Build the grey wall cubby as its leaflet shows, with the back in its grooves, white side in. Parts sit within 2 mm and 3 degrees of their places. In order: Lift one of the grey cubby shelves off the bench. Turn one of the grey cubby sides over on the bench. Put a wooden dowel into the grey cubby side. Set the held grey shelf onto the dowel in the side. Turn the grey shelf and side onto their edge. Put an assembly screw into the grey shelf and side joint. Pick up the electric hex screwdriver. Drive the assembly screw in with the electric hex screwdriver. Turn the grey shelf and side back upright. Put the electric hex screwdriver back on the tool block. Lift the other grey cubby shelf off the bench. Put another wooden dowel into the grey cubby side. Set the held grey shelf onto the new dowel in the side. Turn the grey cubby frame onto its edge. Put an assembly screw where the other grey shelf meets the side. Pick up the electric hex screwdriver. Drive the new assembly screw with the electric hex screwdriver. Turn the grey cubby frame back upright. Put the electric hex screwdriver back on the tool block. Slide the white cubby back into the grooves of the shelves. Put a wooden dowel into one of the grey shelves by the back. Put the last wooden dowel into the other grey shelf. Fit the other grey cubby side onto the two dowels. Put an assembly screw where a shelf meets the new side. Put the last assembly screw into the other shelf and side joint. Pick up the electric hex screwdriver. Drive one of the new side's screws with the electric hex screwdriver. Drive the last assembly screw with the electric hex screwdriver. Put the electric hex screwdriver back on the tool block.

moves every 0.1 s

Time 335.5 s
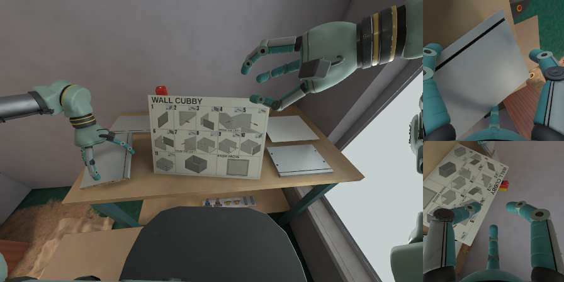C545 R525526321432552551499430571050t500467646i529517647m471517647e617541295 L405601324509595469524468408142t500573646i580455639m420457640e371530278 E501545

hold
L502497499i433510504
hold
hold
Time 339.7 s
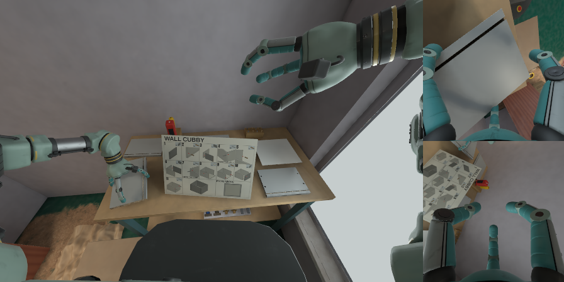C545 R525526320432553551499430571050t500467646i529517647m471517647e617541295 L405649324509595469524468408142t500573646i579454639m420457640e376553288 E501545

R501487498e499490501 Le504495504
R501490498
L501496499
hold
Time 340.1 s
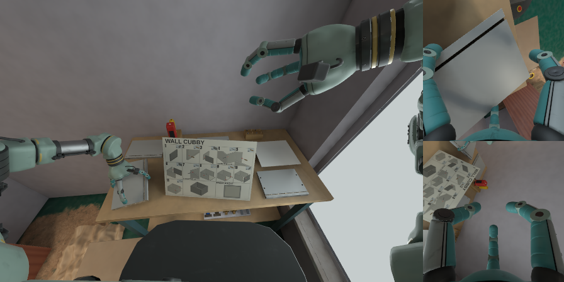C545 R525527320432553551499430571050t500467646i529517647m471517647e617541295 L405652324509595469524468408142t500573646i579454639m420457640e376555288 E501545

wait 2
Li433511504
L501497500 B500500501
L503497502500501500500 B500500503
L506497504 B500500507
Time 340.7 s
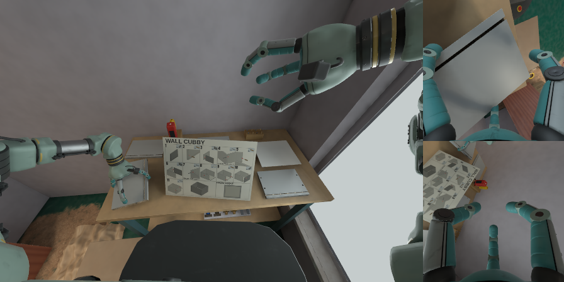C545 R525526320432552551499430571050t500467646i529517647m471517647e617541295 L405651324509595469524468408142t500573646i579454639m420457640e376555289 E501545

L510497507500503500500 B500500511
L513497510501503500500 B500500514
L516497513501504500500 B500500517
L519497514501505501500 B500500519
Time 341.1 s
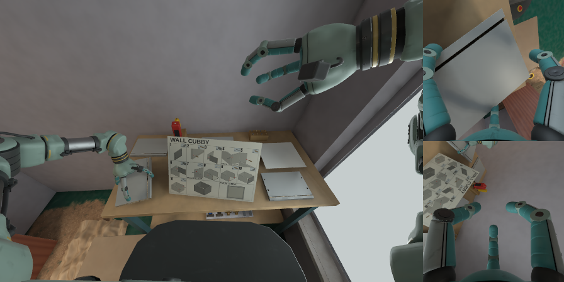C545 R525526320432552551499430571050t500467646i529517647m471517647e618541294 L409651327508595469520468408142t500573646i579454639m420457640e380556292 E501545

L522497516501505501500 B500500521
L524497517501506500500 B500500523
L525497518501506500500 B500500524
L526497518501507500500 B500500525
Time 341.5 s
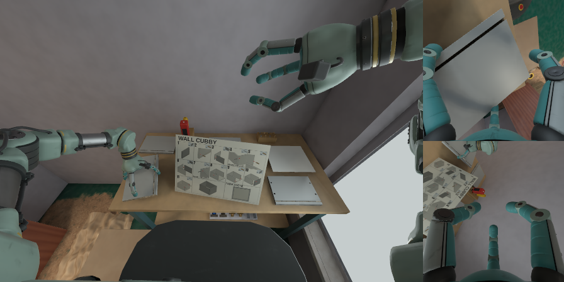C545 R525526320432552551499430571050t500467646i529517647m471517647e618541294 L416651333506595469515468406142t500573646i579454639m420457640e385556298 E501545

L527497518501507500500 B500500525
L527497517501506500500 B500500525
L526497516501506500500 B500500523
L525497515501506500500 B500500522
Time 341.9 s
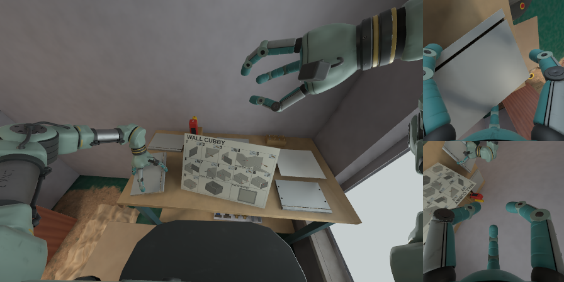C545 R525526320432553551499430571050t500467646i529517647m471517647e618541294 L423651338504595468509468406142t500573646i579454639m420457640e392557304 E501545

L523497513501506500500 B500500520
L521497512500505500500 B500500518
L518497510500504500500 B500500514
L515497508 B500500511
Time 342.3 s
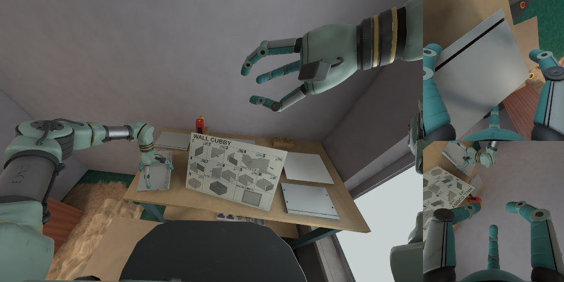C545 R525526320432552551499430571050t500467646i529517647m471517647e617541295 L429651341502595468504468405142t500573646i579454639m420457640e398558307 E501545

L512497505501503500500 B500500508
L508497503 B500500505
hold
hold
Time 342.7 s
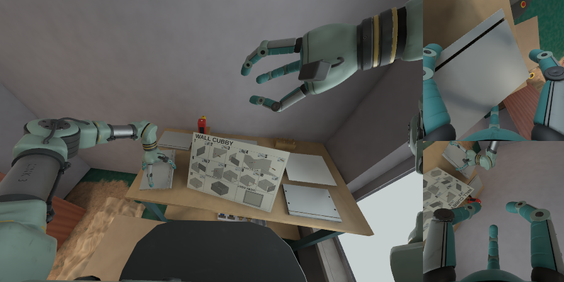C545 R525526320432552551499430571050t500467646i529517647m471517647e617541295 L432651343501595468502468405142t500573646i579454639m420457640e401558309 E501545

hold
hold
L500498498500500500500i433511505
hold
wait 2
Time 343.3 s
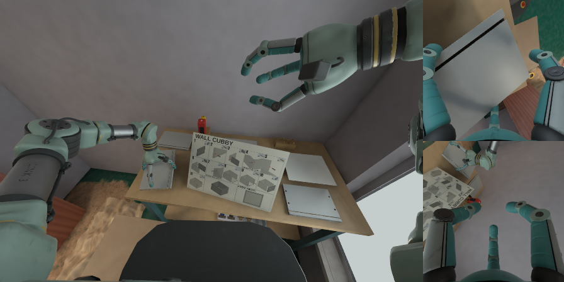C545 R525526320432552551499430571050t500467646i529517647m471517647e617541295 L432651343501595468502468405142t500573646i580454639m420457640e401558309 E501545

L500498499
hold
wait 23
L500496498502496500500
L500495498504491499500
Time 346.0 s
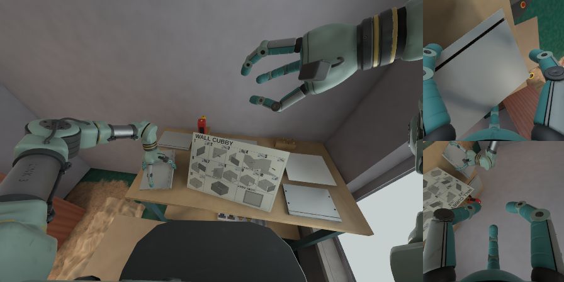C545 R525526320432552551499430571050t500467646i529517647m471517647e617541295 L432652343501595468502468405142t500573646i580454639m420457640e401558309 E501545

L499494498506481498500
L499492498508473497500
L498491497509467497500
L498491496509463497500
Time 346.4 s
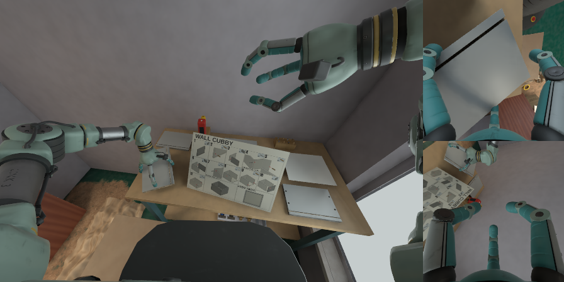C545 R525526320432552551499430571050t500467646i529517647m471517647e617541295 L432650343511597477527474407142t500573646i580454639m420457640e394558305 E501545

L498491497508462497500
L499491497507461496500
L499491499506461496500
L500491499505460496500
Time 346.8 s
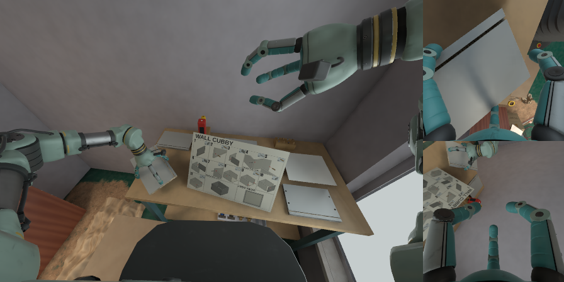C545 R525526320432552551499430571050t500467646i529517647m471517647e617541295 L432648343522597490561479424142t500573646i579454639m420457640e385558297 E501545

L500492501503460496500
L501492501502460495500
L501492503500460495500
L502492505499460494500
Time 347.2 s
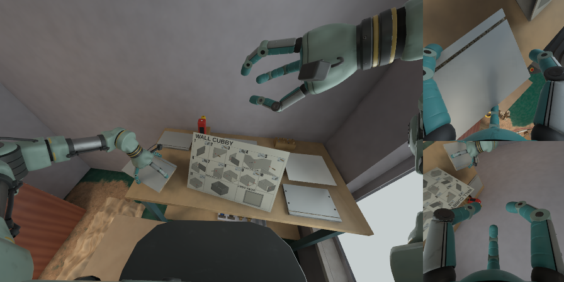C545 R525526320432552551499430571050t500467646i529517647m471517647e617541295 L432647344527596501583477450142t500573646i579454639m420457640e379560291 E501545

L503492506497460493500
L505491507496460492500
L506491508495460492500
L508491509494461491500
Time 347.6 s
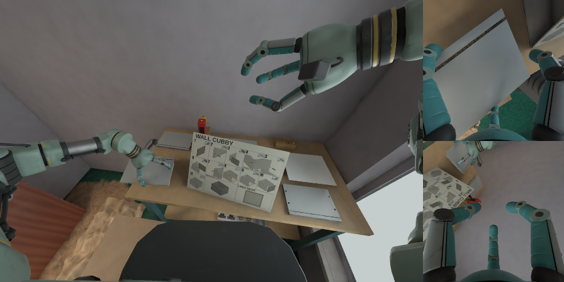C545 R525526320432552551499430571050t500467646i529517647m471517647e617541295 L433645347533594511594467494142t500573646i579454639m420457640e376561288 E501545

L509491510493462491500
L510490509492464491500e502502502
L510491507493470493500e503500504
L509493505494477494500
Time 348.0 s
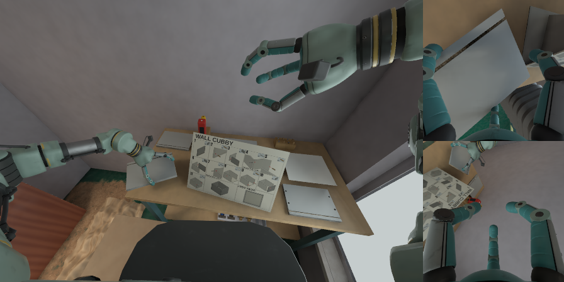C545 R525526320432552551499430571050t500467646i529517647m471517647e617541295 L436643350537592516587460530142t500573646i580454639m420457640e376562287 E501545

hold
hold
hold
L501497499
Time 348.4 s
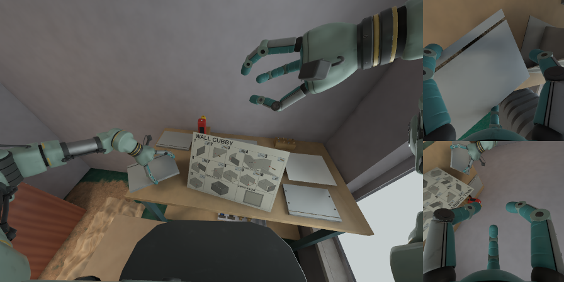C545 R525526320432552551499430571050t500467646i529517647m471517647e617541295 L437642351538591517582458538142t500573646i580454639m420457640e376562287 E501545

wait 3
L502497499 B500500501
L504497500 B500500503
L507497502500501501500 B500500506
L510497504500502501500 B500500510
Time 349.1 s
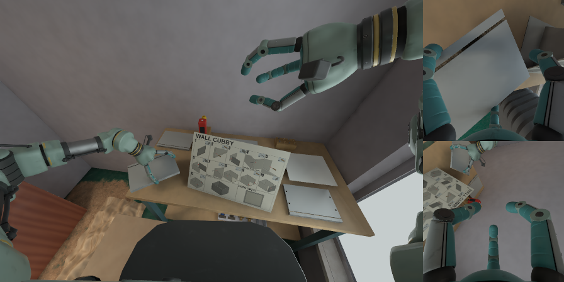C545 R525526320432552551499430571050t500467646i529517647m471517647e617541295 L438642351538591517583459538142t500573646i580454639m420457640e377562288 E501545

L514497506500503501500 B500500513
L518498507500504501500 B500500516
L522498508500504500500 B500500518
L525498509500505500500 B500500521
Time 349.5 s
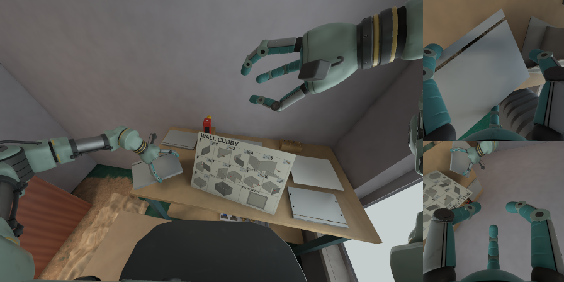C545 R525526320432552551499430571050t500467646i529517647m471517647e617541295 L443642353538591516584459535142t500573646i580454639m420457640e380563291 E501545

L527497509500505500500 B500500522
L529497510500506501500 B500500524
L530497510500506501500i434511505 B500500524
L532497510500507501500 B500500525
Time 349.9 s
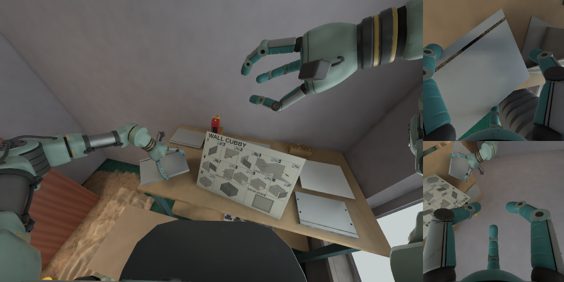C545 R525526320432552551499430571050t500467646i529517647m471517647e617541295 L451642357539591514586459530142t500573646i580454639m420457640e386564297 E501545

L532497510500507500500 B500500524
L532497509500507500500 B500500524
L530497508500506500500 B500500523
L528498506500506501500 B500500522
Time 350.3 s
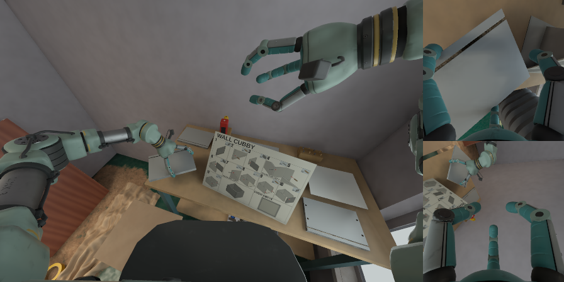C545 R525526320432552551499430571050t500467646i529517647m471517647e617541295 L460642360540591511588459524142t500573646i580454639m420457640e393565303 E501545

L526497505500505501500 B500500519
L523497504500505501500 B500500517
L520497504 B500500514
L516497503500503500500 B500500511
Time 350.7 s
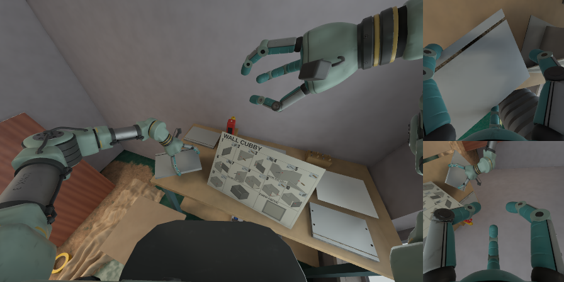C545 R525526320432552551499430571050t500467646i529517647m471517647e617541295 L468642361540591508589459520142t500573646i580454639m420457640e399565307 E501545

L512497502 B500500507
L507498500
hold
hold
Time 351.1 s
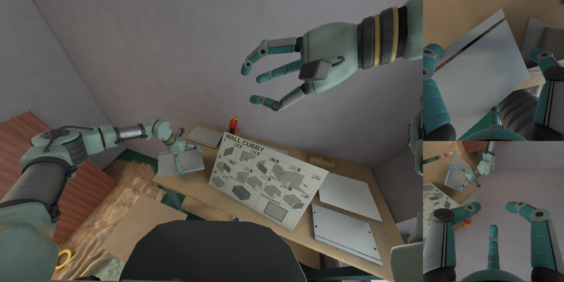C545 R525526320432552551499430571050t500467646i529517647m471517647e617541295 L471642362541591508589459518142t500573646i580454639m420457640e401566308 E501545

hold
L500498498500500500500
hold
hold
L500498499
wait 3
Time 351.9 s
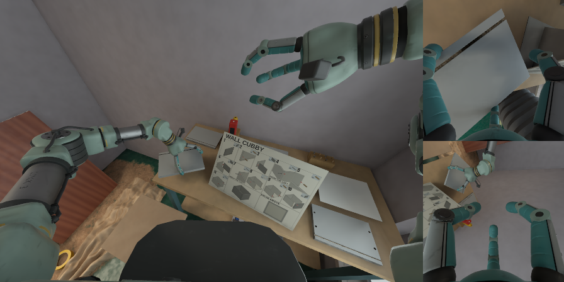C545 R525526320432552551499430571050t500467646i529517647m471517647e617541295 L471642362541591508589458518142t500573646i580454639m420457640e401566308 E501545

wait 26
R499500498 L499497499
R495505499501500498500 L498495503499497500500
R490512501503500496500 L496492508498493500500
R480525505505499493500 L493489512493485499500
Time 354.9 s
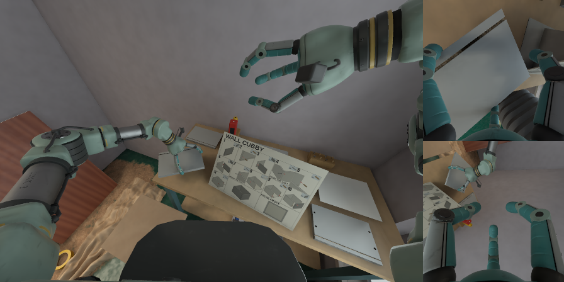C545 R524527320432553551499429571050t500467646i529517647m471517647e616541296 L471642363541591508589458519142t500573646i580454639m420457640e401566308 E501545

R472538509507499491500 L491486512488479498500
R465550513507497490500 L490484506481473496500
R463557517508497490500 L493481499476471494500
R463561520507495491500e475535519 L498477494473470491500
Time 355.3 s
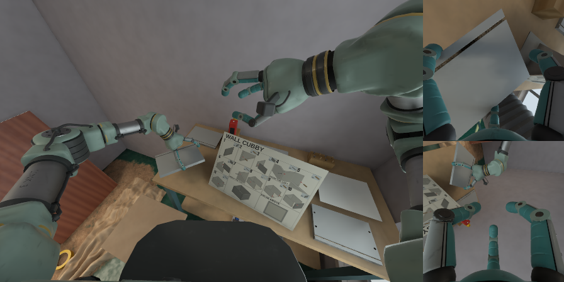C545 R515541324437556554490425565050t500467646i529517647m471517647e611544300 L468638366543590504579461547142t500573646i580454639m420457640e402565309 E501545

R464564521507495492500e475541517 L504473492473471488500
R466566523507494493500e478547513 L510471490474473485500
R468568523507493494500e479550508 L515472488477476483500
R470570523506493494500e482553504 L515477487481481485500
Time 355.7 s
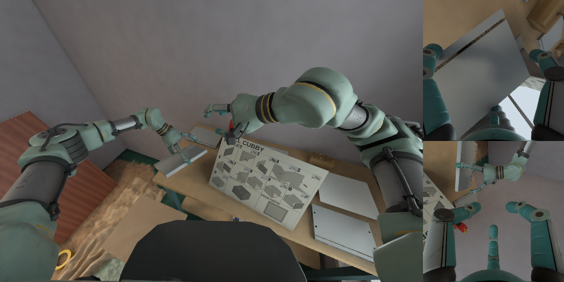C545 R504560332438557554480422559050t500467646i529517647m471517647e604556305 L471631363556583494555468577142t500573646i580454639m420457640e401565308 E501545

R473571523506492494500e483553500 L513483488486486488500
R476572522505492494500 L508489491i433511505
R479573522505492494500e492542494
R484574522505492495500e494539491 L502496496498498499500
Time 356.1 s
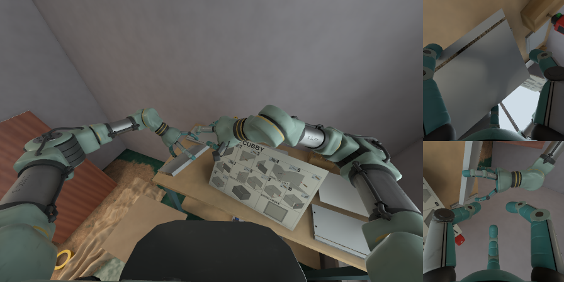C545 R497579338437558552472420554050t500467646i529517647m471517647e599571305 L474627361564576492543473586142t500573646i580454639m420457640e399567306 E501545

R488573523505492495500e497533490 L502497498
R494571523504491496500e500524491 L501497498499500500500
R498566523503492496500
R502554520502493497500
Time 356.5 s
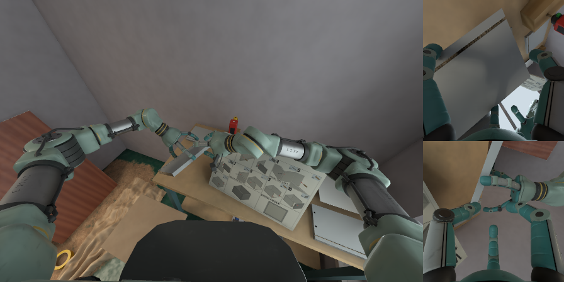C545 R493604347436559549462420546050t500467646i529517647m471516647e599579302 L474626360565576492542473587142t500573646i580454639m420457640e399567306 E501545

R503540515501495498500e500507497
R503523509
hold
hold
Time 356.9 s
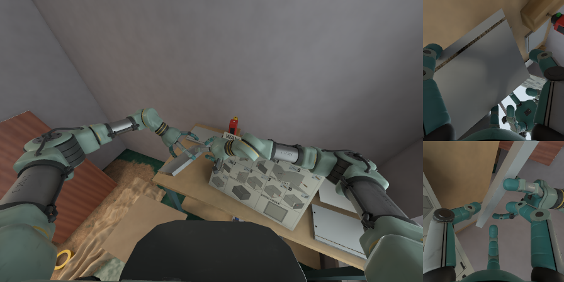C545 R493615351434560547459420544050t500467646i529517647m471516647e599581301 L474626360565576492542473587142t500573646i580454639m420457640e399567306 E501545

hold
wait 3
R500498498
R500497497
hold
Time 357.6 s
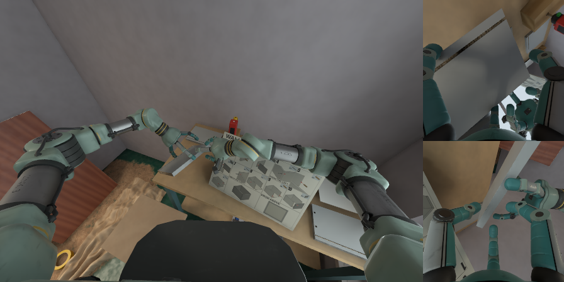C545 R494615351435560547459420544050t500467646i529517647m471516647e599581301 L474626360565576492542473587142t500573646i580454639m420457640e399567306 E501545

hold
hold
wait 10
R497502501
R494505503501499500500
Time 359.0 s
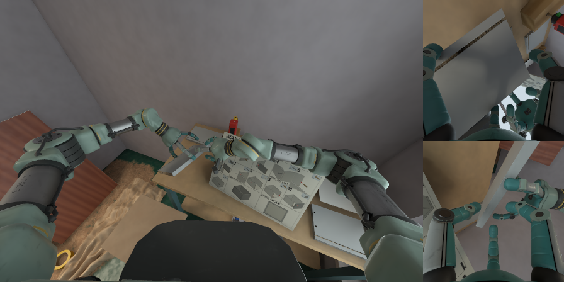C545 R493615351435560547459420544050t500467646i529517647m471516647e599581301 L474626360565576492542473587142t500573646i580454639m420457640e399567306 E501545

R487512508
R481517512
R475522516501500500500
R472524518e467507512
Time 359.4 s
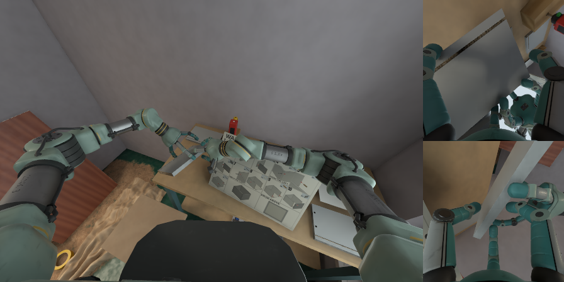C545 R488620355434559546458420543050t500467646i529517647m471516647e594584303 L474626360565576492542473587142t500573646i580454639m420457640e399567306 E501545

R470525519e465506513
R471524519
R474522517 L501498498
R479519513
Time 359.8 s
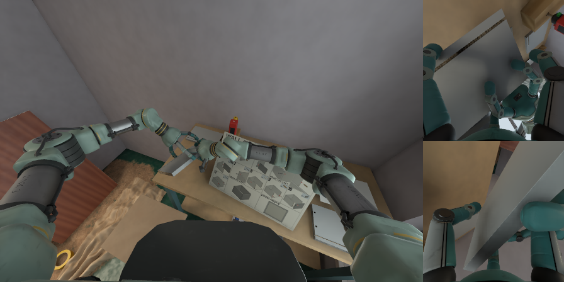C545 R480627360434559547458420543050t500467646i529517647m471516647e584586306 L474626360565575492542473587142t500573646i580454639m420457640e399567306 E501545

R485513510
R490508506
R495504503
hold
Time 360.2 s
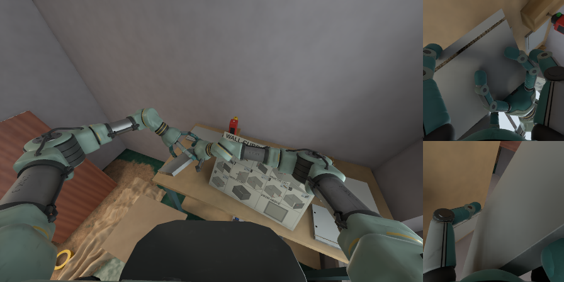C545 R476631363434559547458420543050t500467646i529517647m471516647e579588307 L474626360565575492542473587142t500573646i580454639m420457640e399567306 E501545

hold
Li433510504
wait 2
Ri499499500m501499500
Rt500505500i495497500m505497500 Lt500499499
Lt500497499
Ri495497500m505497500 Lt500499500
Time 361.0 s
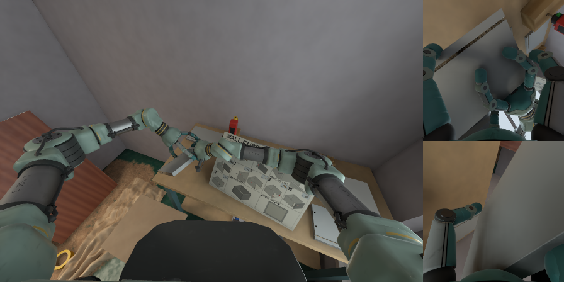C545 R475631363434559547458420543043t500470646i525515647m475514647e578588307 L474626360565575492542473587142t500572646i580454639m420457640e399567306 E501545

Rt500505500i495497500m505497500 Lt500501501
Ri495497500m505497500
Rt500505500i495497500m505497500
Rt500505500i495497500m505497500
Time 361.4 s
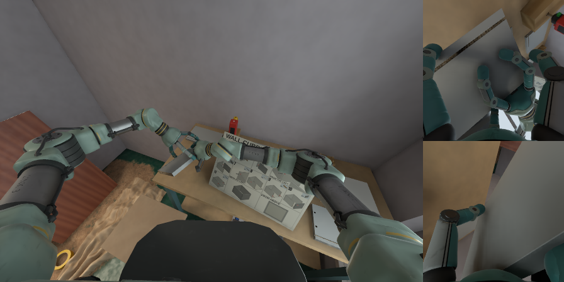C545 R475631363434559547458420543031t500475646i520511647m480511647e578588307 L474626360565575492542473587142t500573647i580454639m420457640e399567306 E501545

Rt500505500i495497500m505497500
Rt500505500i495497500m505497500
Rt500505500i495497500m505497500
Rt500499500i497498500m505497500
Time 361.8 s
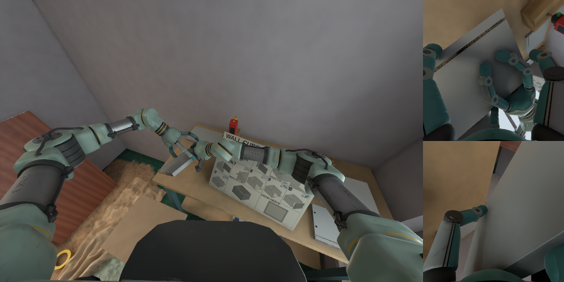C545 R475631363434559547458420543021t500480647i515509647m485509647e578588307 L474626360565576492542473587142t500573647i580454639m420457640e399567306 E501545

Ri500500499m506496499
Rm506496499
Rt500513495i486491492m513492492
Rt500531483i467480474m530482474
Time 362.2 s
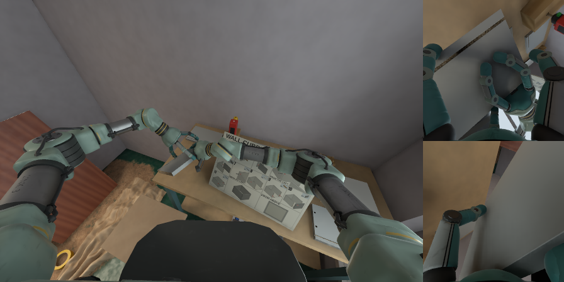C545 R475631363434559547458420543016t500478647i513508646m491507647e578588307 L474626360565575492542473587142t500573647i580454639m420457640e399567306 E501545

Rt500543469i457474453m540475452
Rt500544464i462475453m537474452
Rt500543465i462475451m538475449
Rt500542466
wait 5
R501497498
hold
hold
Li433511505
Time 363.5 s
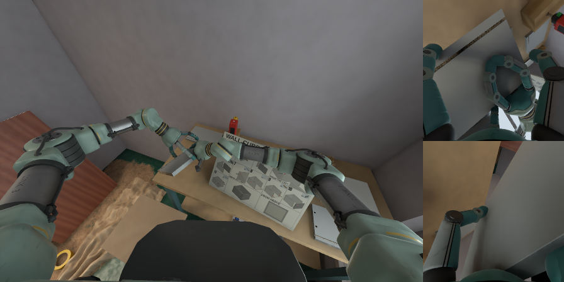C545 R475631363435559547458420543007t500481646i504507643m495507644e578588307 L474626360565576492542473587142t500573647i580454639m420457640e399567306 E501545

Lt500511498i449500509m554492506
Lt500528487i459495507m544487504
Lt500528485i464492507m539485504
Rt500541467 Lt500519488i464494507m536489504
